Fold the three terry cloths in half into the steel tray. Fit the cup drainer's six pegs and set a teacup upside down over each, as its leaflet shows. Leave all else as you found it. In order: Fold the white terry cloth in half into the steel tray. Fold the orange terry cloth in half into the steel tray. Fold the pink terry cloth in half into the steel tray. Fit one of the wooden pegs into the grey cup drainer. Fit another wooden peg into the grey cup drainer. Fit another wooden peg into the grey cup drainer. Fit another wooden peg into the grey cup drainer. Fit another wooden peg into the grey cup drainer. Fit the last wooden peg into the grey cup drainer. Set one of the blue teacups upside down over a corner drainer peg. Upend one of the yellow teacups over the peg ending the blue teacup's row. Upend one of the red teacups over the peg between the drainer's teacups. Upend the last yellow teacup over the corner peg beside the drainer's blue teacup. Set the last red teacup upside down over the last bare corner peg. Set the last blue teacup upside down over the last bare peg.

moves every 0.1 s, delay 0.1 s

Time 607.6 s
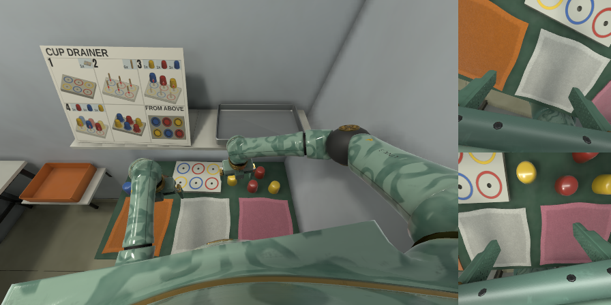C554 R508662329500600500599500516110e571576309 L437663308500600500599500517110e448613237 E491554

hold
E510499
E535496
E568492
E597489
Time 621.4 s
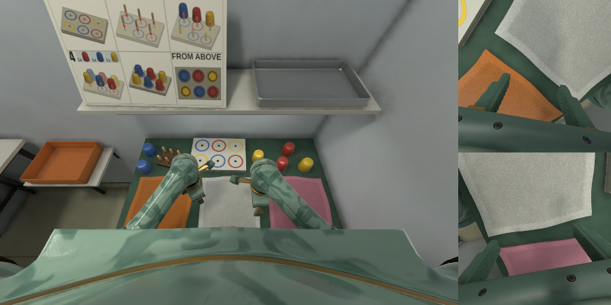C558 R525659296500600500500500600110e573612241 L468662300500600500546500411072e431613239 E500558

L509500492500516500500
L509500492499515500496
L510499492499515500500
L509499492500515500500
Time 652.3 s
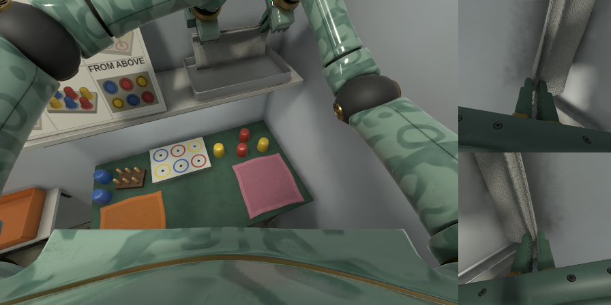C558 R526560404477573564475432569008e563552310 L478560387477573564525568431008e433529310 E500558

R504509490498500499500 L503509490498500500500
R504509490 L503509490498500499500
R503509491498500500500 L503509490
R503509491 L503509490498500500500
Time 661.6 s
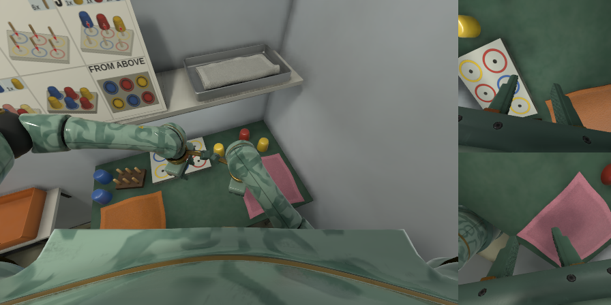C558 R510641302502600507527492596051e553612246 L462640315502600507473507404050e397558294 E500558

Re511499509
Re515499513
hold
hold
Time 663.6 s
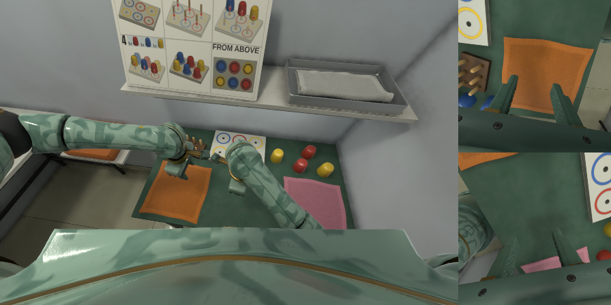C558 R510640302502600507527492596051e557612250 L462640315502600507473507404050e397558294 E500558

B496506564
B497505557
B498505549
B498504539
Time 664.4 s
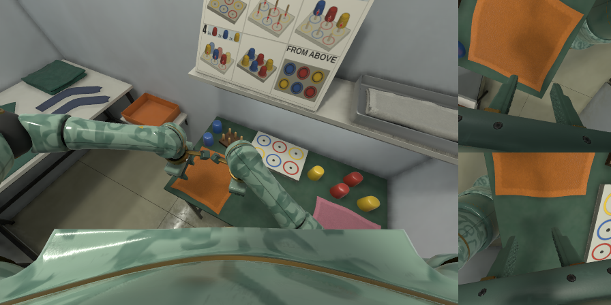C558 R510640302502600507527492596051e557612250 L462640315502600507473507404050e397558294 E500558

hold
hold
hold
R498502502500501500500 L499502503500501500500
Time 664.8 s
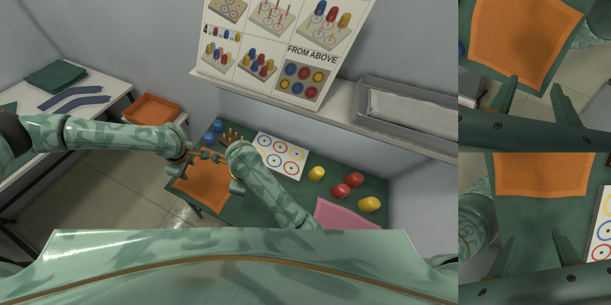C558 R510640302502600507527492596051e557612250 L462640315502600507473507404050e397558294 E500558

R497506505500502500500 L498506507500502500500
R496510507499503500500 L497510512499503500500
R494512509499503501500 L495513516499504501500
R491515512499504501500 L494516520499505501500
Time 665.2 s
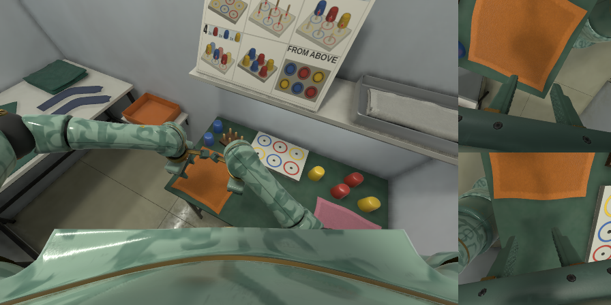C558 R509643303502600507530493595051e557611252 L461643318502600506470506405050e398559294 E500558

R490518514498506501500 L493518523499505501500
R489520515498506501500 L493519524498505501500
R489520515499506501500 L493520524498506501500
R489519514499506501500 L492520525499506501500
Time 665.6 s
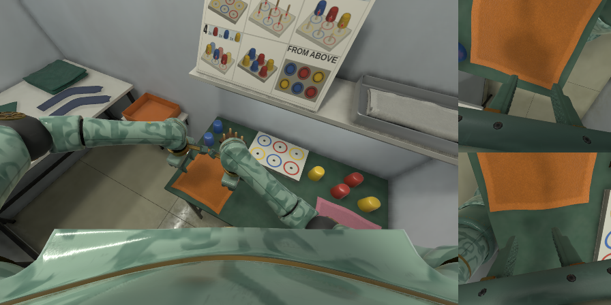C558 R504651309502600503537496593051e556609259 L458651328501600503463503407050e402563295 E500558

R489518514499506502500 L492519524499506500500
R490516513499505502500 L494516521499505500500
R492514510499504501500 L495513517500504501500
R494510507499503501500 L496510513500503501500
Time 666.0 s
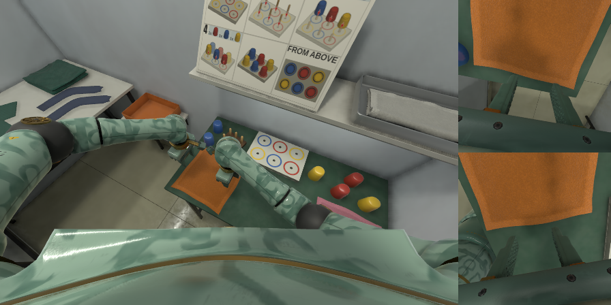C558 R500659315501600501545499589051e552606265 L455659338501600500455500411050e409567297 E500558

R496506505500502501500 L497507509500502500500
R497503502 L499503504
hold
R500499500500500500500
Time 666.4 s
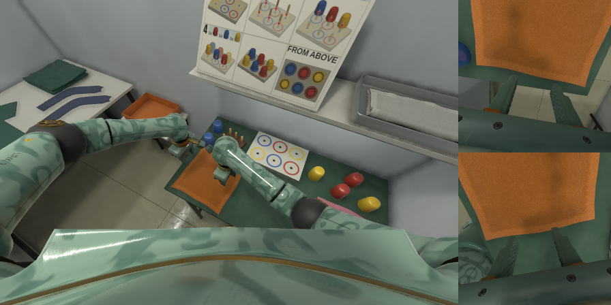C558 R498663318500600500548500588051e550605268 L454663342500600499452500412050e412570297 E500558

hold
hold
hold
L500500500
L499500501
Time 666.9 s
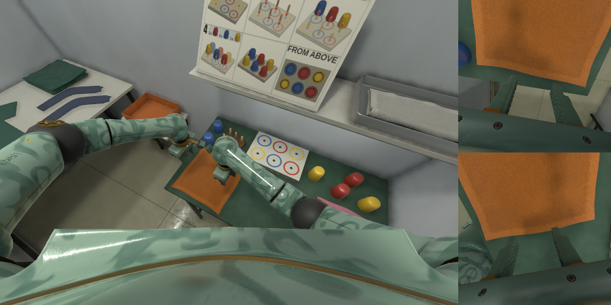C558 R498663318500600500548500588051e550605268 L454663342500600500452500412050e412570297 E500558

hold
hold
hold
R501505499 L501504499
R501510500 L501510499
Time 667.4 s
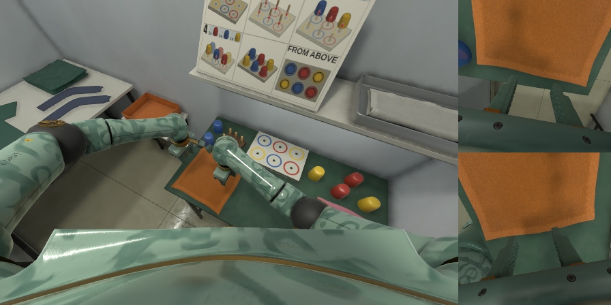C558 R498663318500600500548500588051e550605268 L453663342500600500452500412050e412570297 E500558

R502516500 L502516498500500501500
R502520500 L503520498
R503524500500499500500 L502523499
R503526500 L502526498
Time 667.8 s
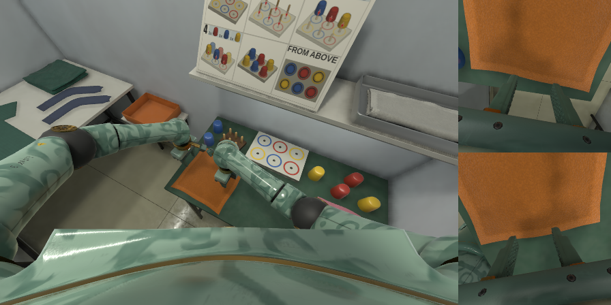C558 R498669318500600500548500588051e550604268 L454669342500600500452499412050e416574296 E500558

R502525499 L502525498
R501521499 L501522499
R501516500 L501516499
R501511500 L501511499
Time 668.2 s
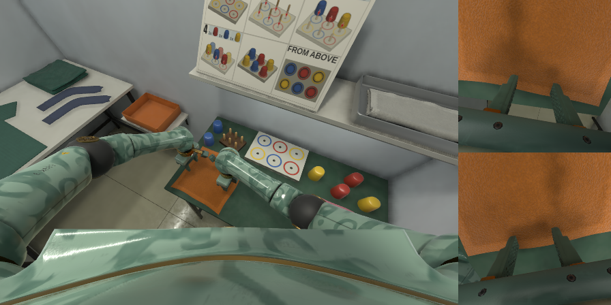C558 R499680318501600499547500588051e549603270 L455680341500600499452499412050e424581294 E500558

R500507500 L500507500
R500505500 L500505500
R500503499 L500503500
hold
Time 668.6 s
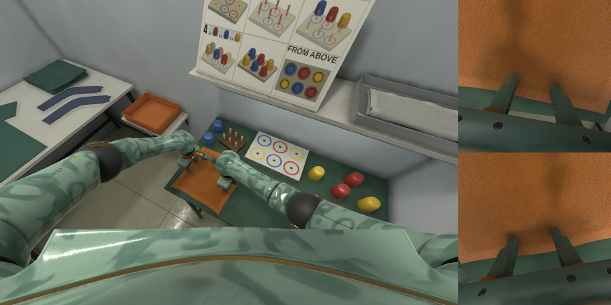C558 R499684318500600500547500588051e547603271 L455684341500600500452500412050e427583293 E500558

hold
hold
R500500500 L500500500
R500501500 L500501500
R500502500500500500497 L500502499
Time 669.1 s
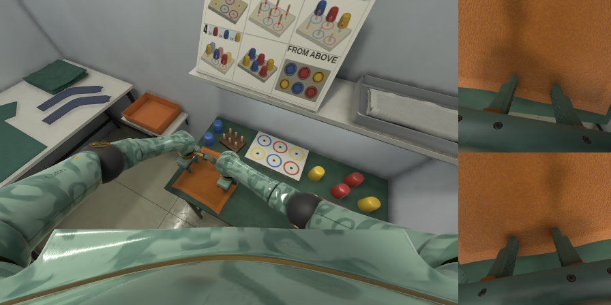C558 R499685318500600500547500588051e547603271 L455685341500600500452500412050e428583293 E500558

R500503500500500500509 L500502499
R500503500 L500502500
L500503500
L500503500
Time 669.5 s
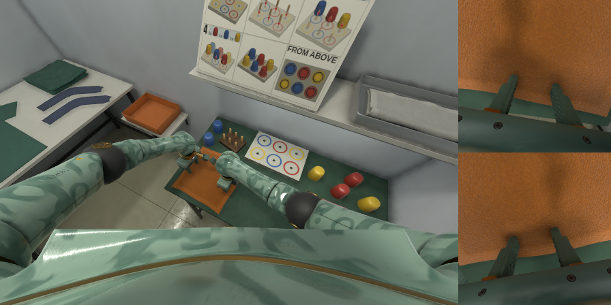C558 R499685318500600500547500588049e546602271 L455685341500600500452500412050e429584293 E500558

L500503500
hold
R500502500
L500502500
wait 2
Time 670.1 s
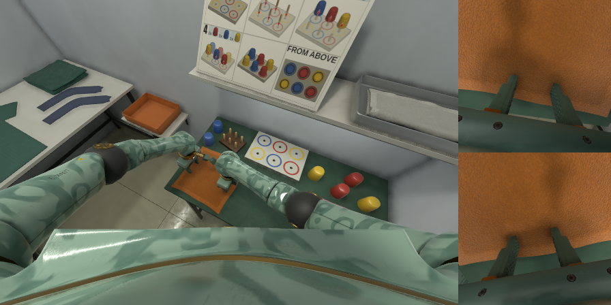C558 R499685318500600500547500588049e546602271 L455686342499600500452500412050e429584293 E500558

hold
R500502500500500500493 L500502500501500500492
hold
R500502500500500500493
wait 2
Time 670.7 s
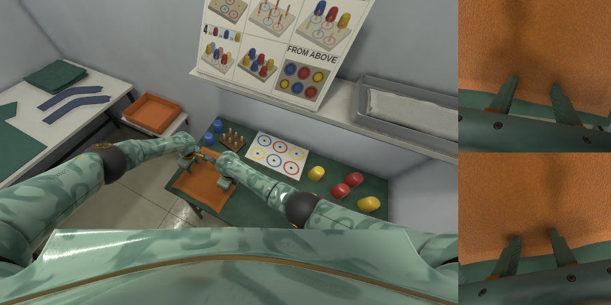C558 R499685318500600500547500588043e546602271 L455686342499600500452500412049e429584293 E500558

hold
R500502500500500500490 L500503500500500500491
R500502500500500500490
L500502500
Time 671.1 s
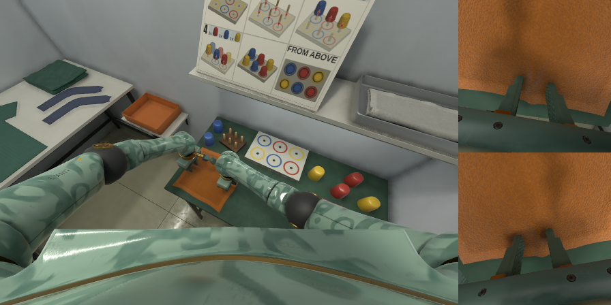C558 R499685318500600500547500588034e546602271 L455686342499600500452500412035e429584293 E500558

hold
R501502500500500500493 L500502500500500500493
hold
R501503499
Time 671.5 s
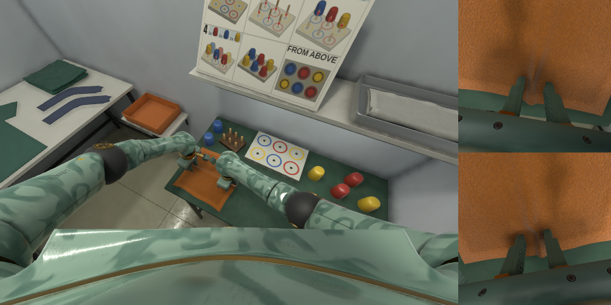C558 R499685318500600500547500588028e546602271 L455686342499600500453500412029e429584293 E500558

hold
R501502499500500500492 L500502500500500500492
hold
R501503500
R501503500500500500500
R501502500500500500492 L500503499500500500491
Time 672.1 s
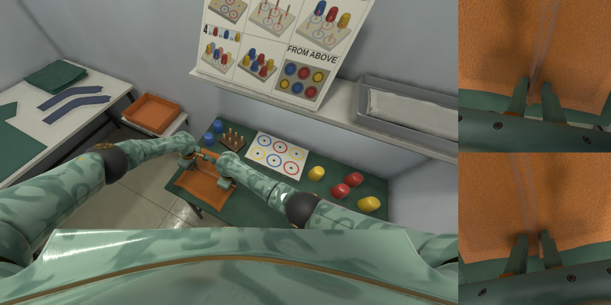C558 R499685318500600500547500588021e547602271 L455686342499600500453500412021e429584293 E500558

hold
R501503499 L500502499
hold
R501502499500500500494 L500502499500500500495
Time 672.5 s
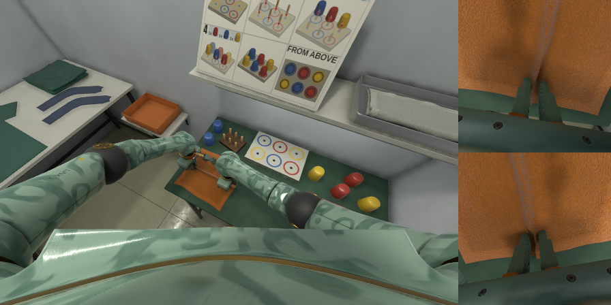C558 R499685318500600500547500588014e547602271 L455686342499600500453500412013e429584293 E500558

hold
R501503499 L499503499
hold
L499502499
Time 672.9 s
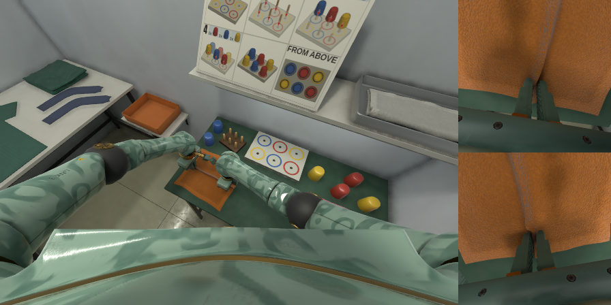C558 R499685318500600500547500588008e547602271 L455686342499600500453500412009e429584293 E500558

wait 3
R501502499
hold
R501503499 L499503499500500500500
hold
L499502499
hold
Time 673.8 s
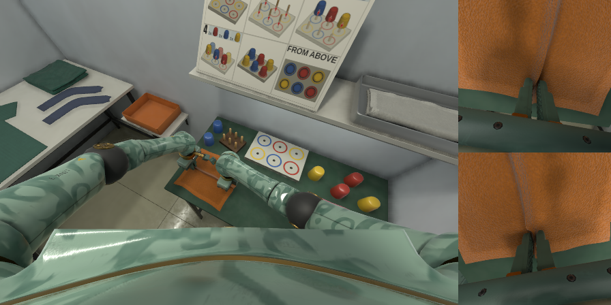C558 R499685318500600500547500588008e547602271 L455686342499600500453500412009e429584293 E500558

hold
hold
L499503499
R501502499
hold
R501503499 L499502499
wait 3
L499503499
hold
hold
L499502499
R501502499
hold
R501503499 L499503499
hold
L499502499
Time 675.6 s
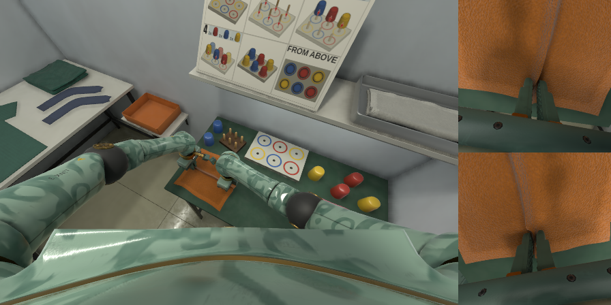C558 R499685318500600500547500588008e547602271 L455686342499600500453500412009e429584293 E500558

hold
hold
L499503499
R501502499
hold
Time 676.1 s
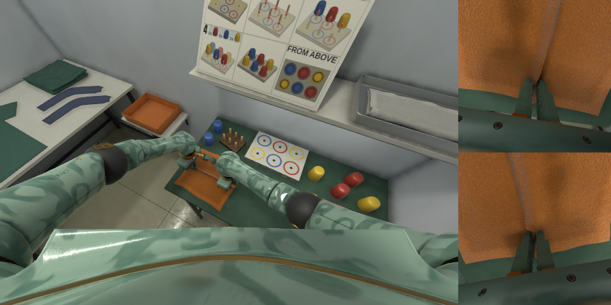C558 R499685318500600500547500588008e547602271 L455686342499600500453500412009e429584293 E500558

R501503499 L499502499
hold
hold
L499503499
hold
hold
L499502499
hold
L499503499
hold
R501502499
hold
R501503499
L499502499
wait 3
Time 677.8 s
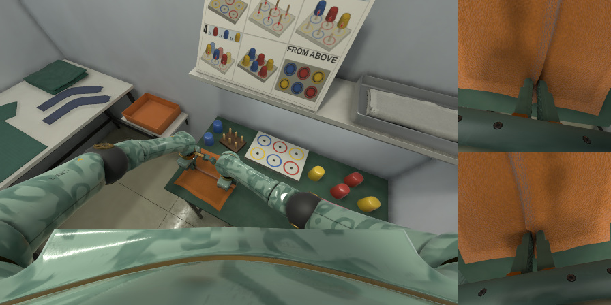C558 R499685318500600500547500588008e547602271 L455686342499600500453500412009e429584293 E500558

L499503499
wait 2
R501500499 L499500499
R501497499 L499497499
R501493499 L499493499
R500488499500500500495 L499488499500500500495
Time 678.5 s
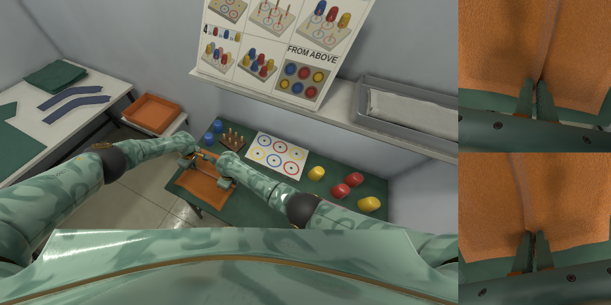C558 R499685318500600500547500588007e547603270 L455685341499600500453500412007e428584293 E500558

R500484499 L500483499
R500482500 L500481499
R500481500499500499500 L500480499
R500481499 L500480499499499499500
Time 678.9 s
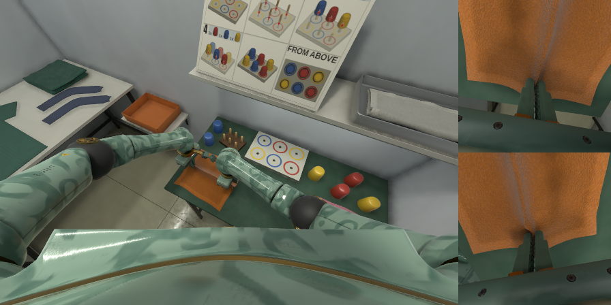C558 R499678318500600501547500588004e550604269 L455678341499600501453500412004e422580294 E500558

R501479499 L500479499500499499500
R502478499501500499500 L501477498
R502476499502499499500 L501475496501499499500
R502475499502498499500 L501475496502497498500
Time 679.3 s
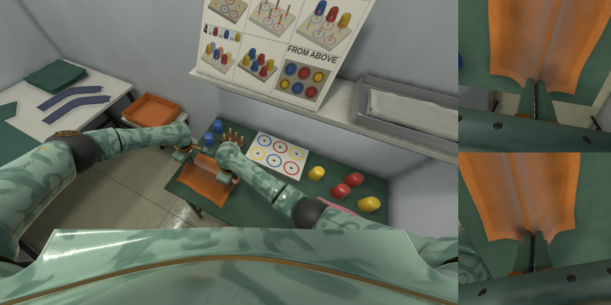C558 R500669318501600500547499588004e551605267 L455669341500600501453501412004e415575295 E500558

R502474499502498498500 L501474495502497499500e483483502
R503474499502498498500 L502474494502498499500
R506475497502497498500 L504475492502498498500
R509478496502497498500 L506477489502497498500
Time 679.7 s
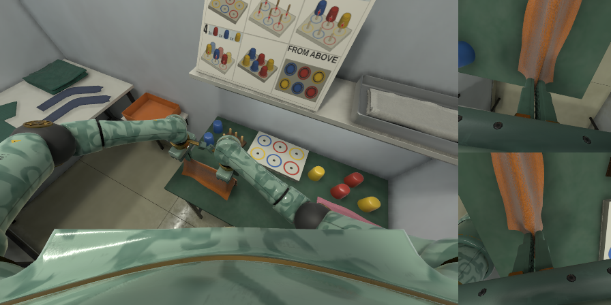C558 R501657317502600504544496590004e552606265 L456658339502600505456505410004e407568296 E500558

R511480494503495499500 L509480486503494499500
R514482493504492499500e514504493 L511482483504492499500
R517485492504491498500 L514485479504491498500
R519487491504491498500 L516486477504491498500
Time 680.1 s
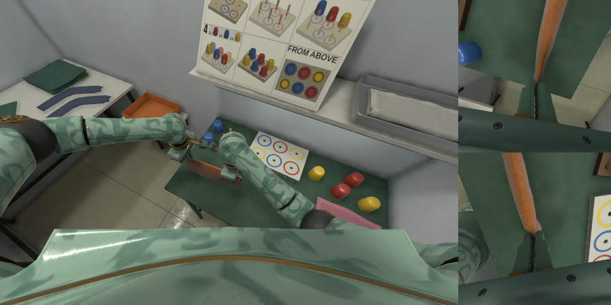C558 R506648315503600509537490593004e556608261 L459649333503599510464510407004e402564294 E500558

R520488491504490498500 L516487476504491499500
R520488491504490498500 L517488476504490499500
R520488490504491499500 L517488475504490498500
R519488491504491499500 L516488476504491498500
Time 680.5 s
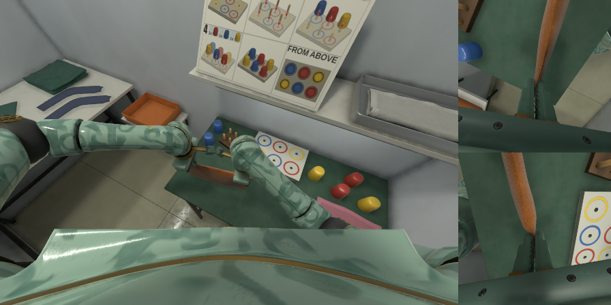C558 R514643312504599516523484596004e565610257 L466643323503599517477517404004e400563294 E500558

R517489492504492499500 L514489479503492499500
R514491494503494499500 L511491483503493499500
R510494495502495499500 L508493487502495499500
R507496496502496499500 L506495491501497500500
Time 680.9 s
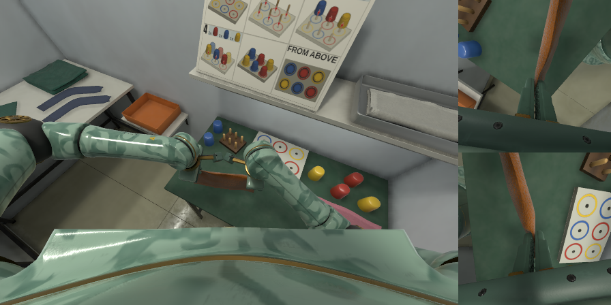C558 R522638308502597522512478597004e573610253 L472638314503597523489523403004e402564295 E500558

R504497498 L504498495501498500500
hold
hold
L499500500
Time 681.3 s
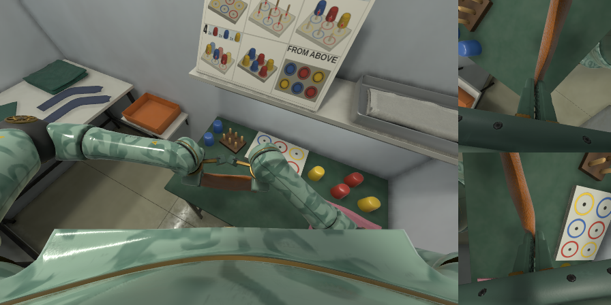C558 R524637307502597524508476597004e576610252 L474637311502597524492524403004e404565295 E500558

hold
hold
hold
R499500501
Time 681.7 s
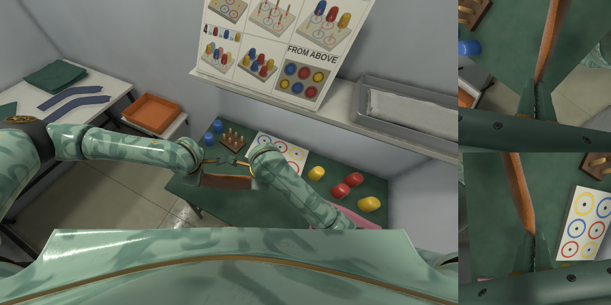C558 R524637307502597524508476597004e576610252 L474637311502597524492524403004e404565295 E500558

hold
hold
hold
hold
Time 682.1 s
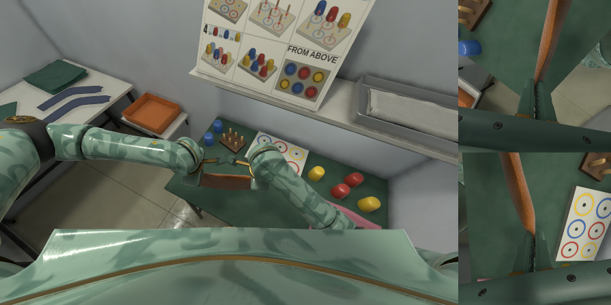C558 R523637308502597524508476597004e575610253 L474637311502597524492524403004e404565295 E500558

hold
B500499495
B500498485
B500497473
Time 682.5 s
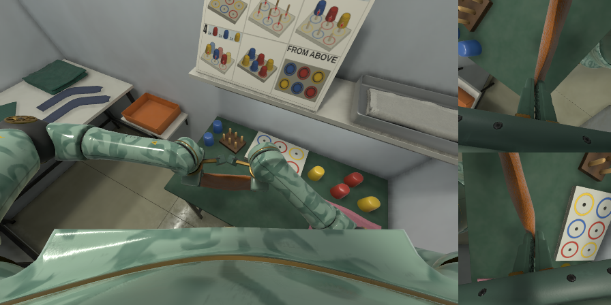C558 R524637308502597524508476597004e576610253 L474637311502597524492524403004e404565295 E500558

B500496462
B500495453
B500494445
B500493437
